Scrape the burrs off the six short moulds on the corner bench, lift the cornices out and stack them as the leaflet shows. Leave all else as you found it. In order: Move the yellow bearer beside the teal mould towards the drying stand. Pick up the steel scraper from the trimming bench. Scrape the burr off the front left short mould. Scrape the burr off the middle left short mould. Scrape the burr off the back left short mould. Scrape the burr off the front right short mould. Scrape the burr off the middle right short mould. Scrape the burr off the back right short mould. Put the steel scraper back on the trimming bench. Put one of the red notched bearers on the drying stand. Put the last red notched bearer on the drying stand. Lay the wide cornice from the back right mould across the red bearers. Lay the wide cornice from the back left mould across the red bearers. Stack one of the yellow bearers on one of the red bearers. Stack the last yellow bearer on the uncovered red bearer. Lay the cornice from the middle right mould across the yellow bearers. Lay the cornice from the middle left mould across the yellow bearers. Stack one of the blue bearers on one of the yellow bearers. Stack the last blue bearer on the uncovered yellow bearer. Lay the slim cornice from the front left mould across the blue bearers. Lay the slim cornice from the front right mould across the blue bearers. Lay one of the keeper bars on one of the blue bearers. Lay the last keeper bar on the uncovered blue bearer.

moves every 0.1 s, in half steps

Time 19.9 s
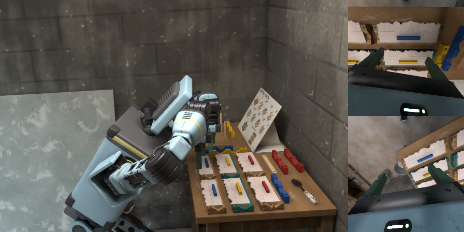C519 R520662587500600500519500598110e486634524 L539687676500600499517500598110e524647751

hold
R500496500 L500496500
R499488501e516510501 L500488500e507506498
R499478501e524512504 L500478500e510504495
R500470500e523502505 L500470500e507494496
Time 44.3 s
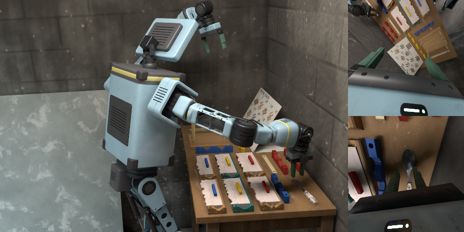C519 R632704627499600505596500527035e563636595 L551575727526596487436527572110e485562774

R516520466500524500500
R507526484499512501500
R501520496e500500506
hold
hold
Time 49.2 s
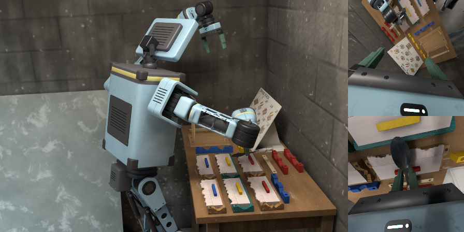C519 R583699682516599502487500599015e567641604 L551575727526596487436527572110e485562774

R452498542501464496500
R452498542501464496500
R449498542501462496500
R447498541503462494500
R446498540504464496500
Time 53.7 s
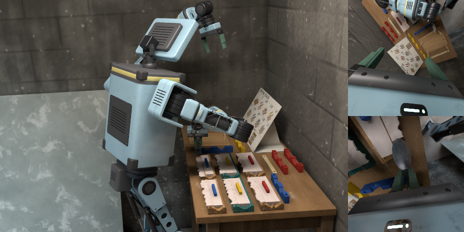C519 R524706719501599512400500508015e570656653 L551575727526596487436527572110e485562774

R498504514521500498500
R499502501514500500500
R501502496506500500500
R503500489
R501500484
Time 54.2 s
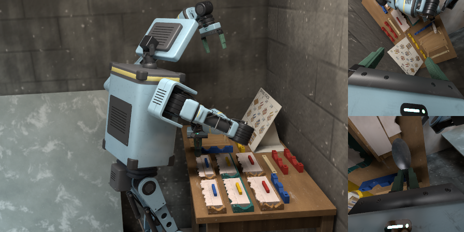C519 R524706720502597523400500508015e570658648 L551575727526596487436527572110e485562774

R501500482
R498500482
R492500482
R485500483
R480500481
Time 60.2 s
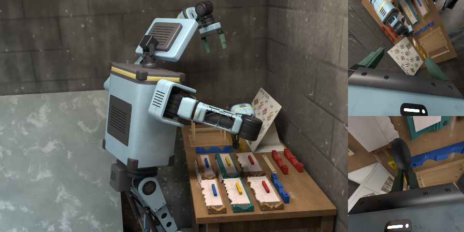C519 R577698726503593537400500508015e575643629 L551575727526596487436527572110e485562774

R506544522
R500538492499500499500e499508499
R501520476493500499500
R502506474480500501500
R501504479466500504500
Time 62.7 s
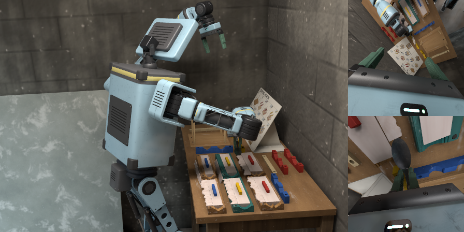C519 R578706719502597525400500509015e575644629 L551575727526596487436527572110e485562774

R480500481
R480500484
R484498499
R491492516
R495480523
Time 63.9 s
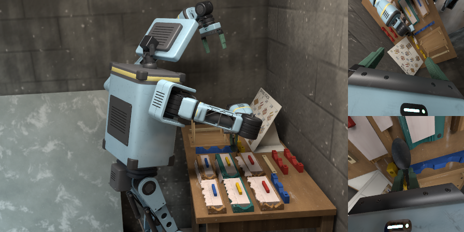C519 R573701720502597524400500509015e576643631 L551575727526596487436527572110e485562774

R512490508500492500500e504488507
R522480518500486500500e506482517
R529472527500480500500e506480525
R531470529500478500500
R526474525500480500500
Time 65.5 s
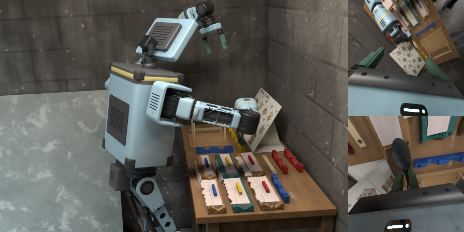C519 R582694720499597524400500494015e574638633 L552575722525596485440527576110e487562773

B490504447
B488504438
B487505432
B486506428
B486506428
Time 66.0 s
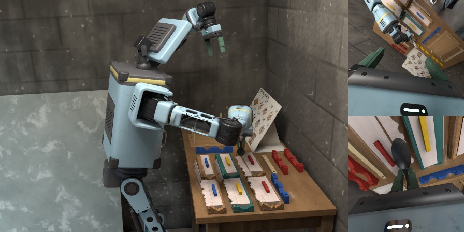C519 R577694687505597524402500519015e550638606 L548575696520596480461527588110e498562763

B487505431
B489505437
B490504445
B492503456
B494502470
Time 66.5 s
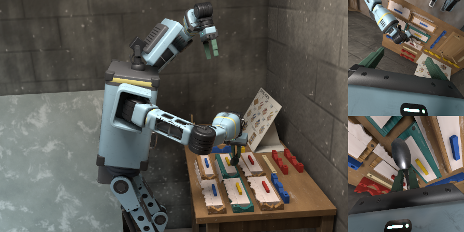C519 R567694662510597522408500539015e522638587 L541575677516596476480527594110e506562751

B497501484
R501500501
hold
hold
hold
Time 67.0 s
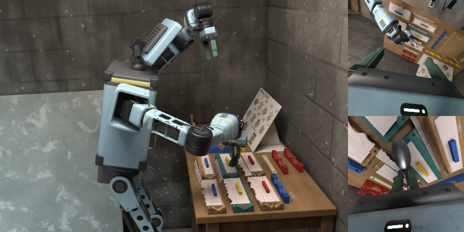C519 R567694660510597522409500541015e518638585 L541575675516596476482527595110e507562750

hold
hold
hold
hold
R516500504500492500500
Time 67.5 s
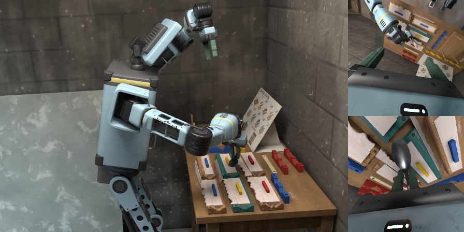C519 R567694660510597522408500540015e518638585 L541575675516596476482527595110e507562750

R531502508500482500500
R546504513500474500500
R554506513500472500500
R557504513500470500500
R557504513499470499500
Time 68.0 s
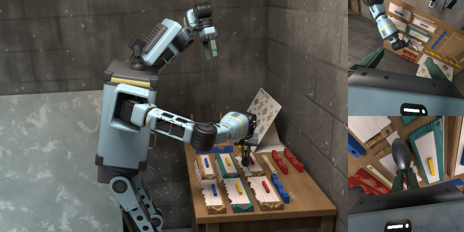C519 R581695663503597523401499515015e524638595 L541575675516596476482527595110e507562750

R556504514499470499500
R551504513499472499500
R540504507499478499500
R527502506500486500500
hold
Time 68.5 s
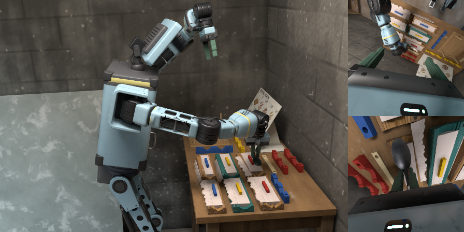C519 R591696666498597523400499495015e529637609 L541575675516596476482527595110e507562750

R503500500500498497500
hold
R500500500500500500500
hold
hold
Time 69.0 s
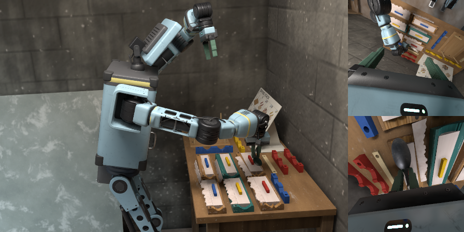C519 R592696665499597522400500495015e529637609 L541575675516596476482527595110e507562750

hold
hold
hold
R501500501
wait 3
R499508499514500502500
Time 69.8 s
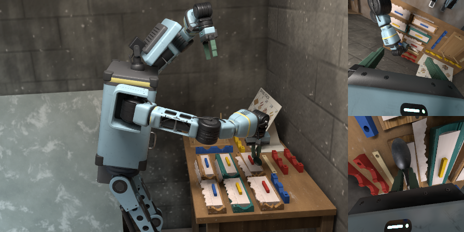C519 R592696666499597524400500495015e529637610 L541575675516596476482527595110e507562750

R499518499527500503500
R497528492531500502500
R494528489530500501500
R483526489518500501500e482522467
R473518491
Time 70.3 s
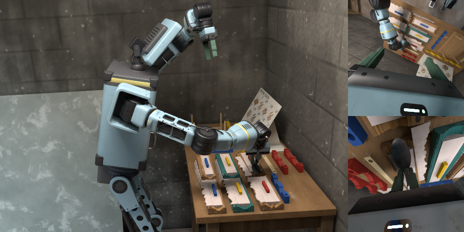C519 R589703663498590544400500495015e525645602 L541575675516596476482527595110e507562750

R469508492
R469502495
R472500498
R469502498
R453500497501500501500
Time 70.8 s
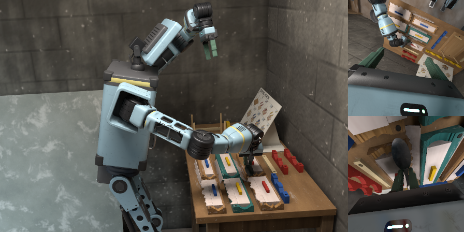C519 R580704663498590544400500495015e521646594 L541575675516596476482527595110e507562750

R436498495
R423500494
R419500495e466496449
R429498496
R443498496
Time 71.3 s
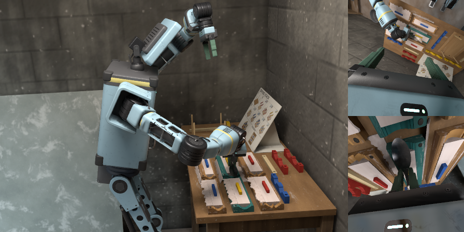C519 R560703662498590544400500495015e512646581 L540575675516596476482527595110e507562750

R457502496
R470500497
R472500498
R466500498
R448498497
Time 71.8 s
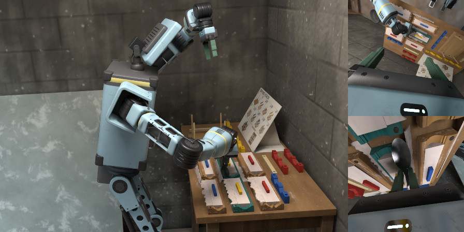C519 R551704661497590544400500495015e507647576 L541575675516596476482527595110e507562750

R431498495
R423500494
R426500494
R440500496
R459500497
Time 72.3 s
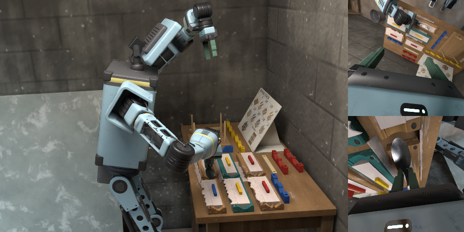C519 R532704660498590544400500495015e499646568 L540575675516596476482527595110e507562750

R469500498e491492489
R472500498
R474498498
R477500498
R486500500
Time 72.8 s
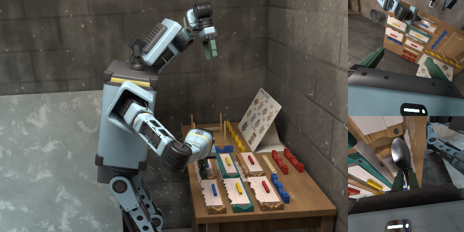C519 R525704659497590544400500495015e496645566 L540575675516596476482527595110e507562750

hold
hold
hold
R503478497499504499500
R505462491496510499500
R510474487492518500500
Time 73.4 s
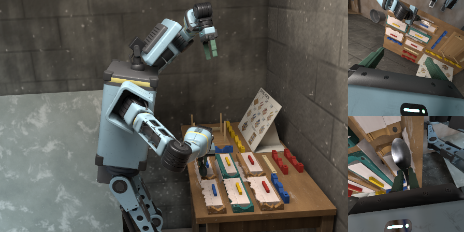C519 R525699659499590543400500498015e496644565 L541575675516596476482527595110e507562750

R511498486489522500500
R507524490492514500500
R503540494
R501530484496500499500
R502512474489500500500
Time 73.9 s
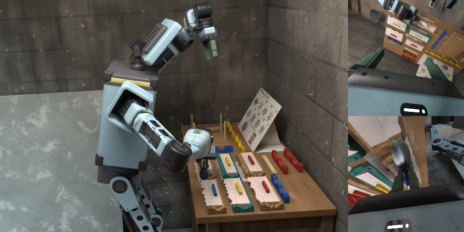C519 R527705655503593537400500508015e496645565 L541575675516596476482527595110e507562750

R501504476477500501500
R502506474465500502500
R503508470459500503500
R506508464459500503500
R504508457470500502500
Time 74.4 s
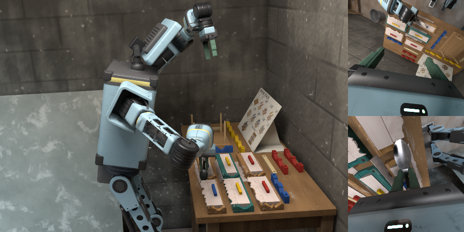C519 R527705652501599511400500509015e504646572 L541575676516596475482527594110e507562750

R502504469489500500500
R501500484
hold
hold
hold
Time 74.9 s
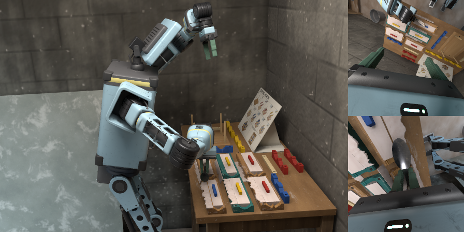C519 R527706647501600505400500509015e504645571 L540575675516596476482527595110e507562750

R499496518508500500500
R495494537518500498500
R495500531521500498500
R499504516521500498500
R500504503514500500500
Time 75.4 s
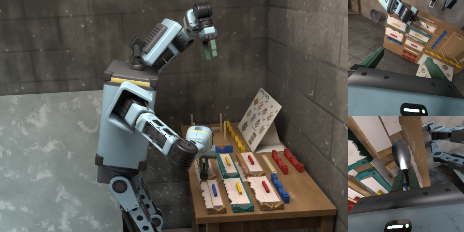C519 R527706653502598519400500509015e501646570 L541575675516596476482527595110e507562750

R500502494
R501500487e493488487
R501500482
R499500477
R498500479
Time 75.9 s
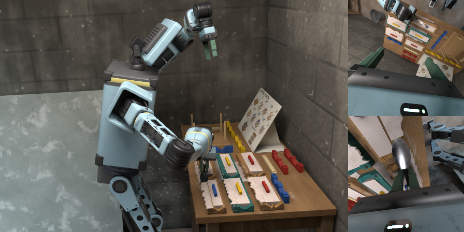C519 R527706649502598521400500509015e498644566 L541575675516596476482527595110e507562750

R494500480
R484500482
R480500481
R478500482
R484496499
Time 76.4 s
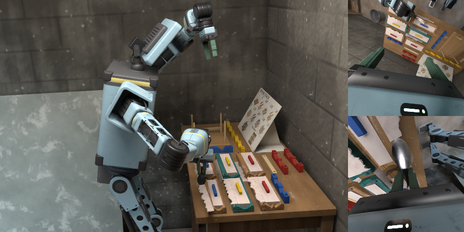C519 R523706644502598521400500509015e493642562 L541575675516596476482527595110e507562750

R489492517
R496480524
R502470521
R520476519503500500500
R544486520
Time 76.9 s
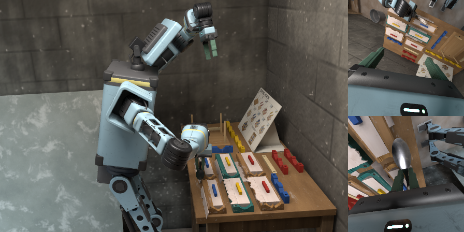C519 R524701649502598522400500509015e497642565 L540575675516596476482527595110e507562750

R571488523506500500500
R589488529506500500500
R597490531507500498500e546498541
R593496530507500498500
R570512522
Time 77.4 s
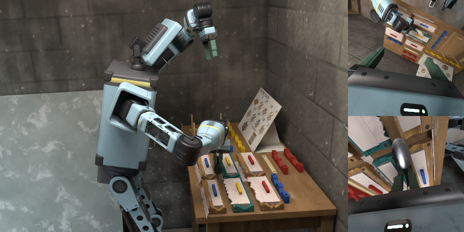C519 R547699656502596527400499509015e508643575 L541575675516596476482527595110e507562750

R546526513504500498500
R521534501
R505528489499500499500
R501518479489500500500
R502506472479500502500
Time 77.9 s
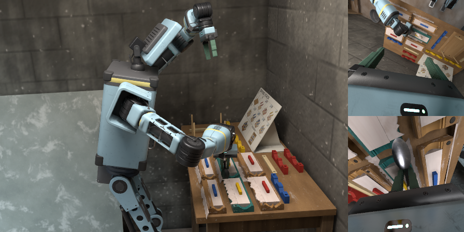C519 R553705656502597526400500508015e510646578 L540575675516596476482527595110e507562750

R502502472470500502500
R503504465463500501500
R504508457472500501500
R504508452
R504512455
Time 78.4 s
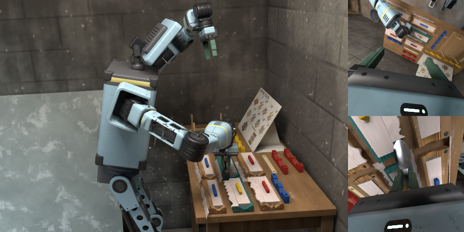C519 R553706650500600506400500509015e513643581 L541575676515596475482527594110e507562750

R500500492499500499500
hold
hold
hold
R501500499
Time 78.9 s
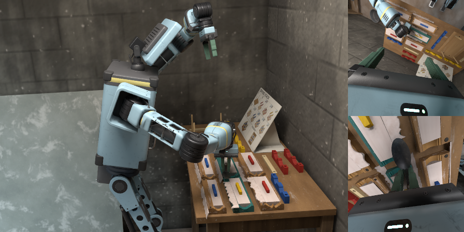C519 R553706649501600505400500509015e513643581 L541575675516596476482527595110e507562750

R502500504508500500500
R499500516521500498500
R498500520531500499500
R498500514534500499500
R499500504527500498500
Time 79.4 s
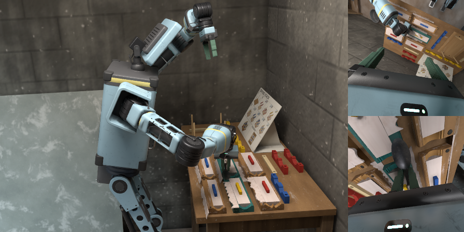C519 R553706652502597524400500509015e508645576 L541575675516596476482527595110e507562750

R500500497
R500500492
R501500484
R497500480
R488500481
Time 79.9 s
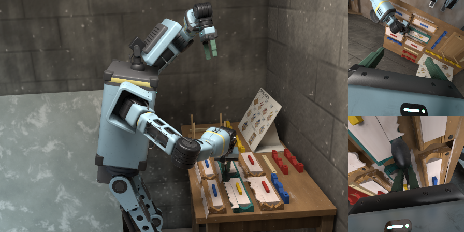C519 R553706649503596529400500509015e505645572 L541575675516596476482527595110e507562750

R481500482
R478500479
R481498491
R486496509e501492499
R492486520
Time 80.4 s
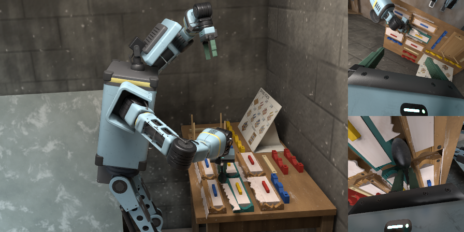C519 R548705646503595530400500509015e501644569 L540575675516596476482527595110e507562750

R498474523
R510472521
R532482516503500500500
R557488518504500501500
R579490525506500500500
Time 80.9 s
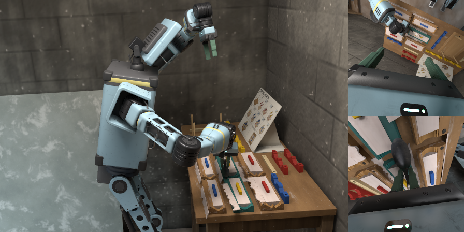C519 R554700652502595531400499509015e507643574 L540575675516596476482527595110e507562750

R593490530506500497500
R596490530506500497500
R588496526506500500500
R577510523506500500500
R551524516
